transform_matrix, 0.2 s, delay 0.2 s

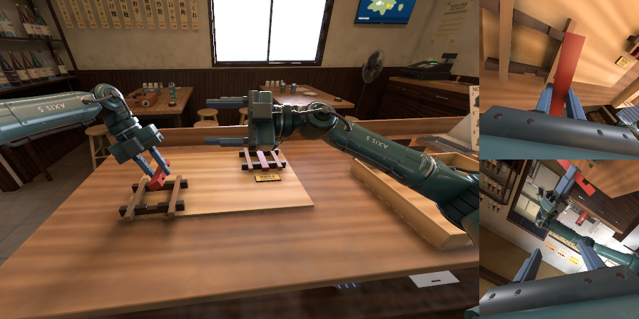R 478 -46 287, 22 98 0, -70 15 -70, 70. L 559 95 126, -20 -41 -89, 10 -91 40, 25. Base. Head -13 31. Camera 117 -20 415, 84 -19 -52, -22 -97 0
right matrix: 0.685 -0.696 0.216 0.478 -0.154 0.151 0.976 -0.046 -0.712 -0.702 -0.004 0.287; gripper: 0.070
left matrix: 0.974 0.098 -0.202 0.559 0.006 -0.910 -0.414 0.095 -0.224 0.402 -0.888 0.126; gripper: 0.025
base: 0.000 0.000 0.000
head: -0.226 0.541

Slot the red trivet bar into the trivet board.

right matrix: 0.684 -0.697 0.216 0.475 -0.153 0.152 0.976 -0.058 -0.713 -0.701 -0.002 0.288
left matrix: 0.996 -0.040 -0.080 0.573 -0.052 -0.987 -0.154 0.117 -0.073 0.158 -0.985 0.087; gripper: 0.000
head: -0.224 0.541
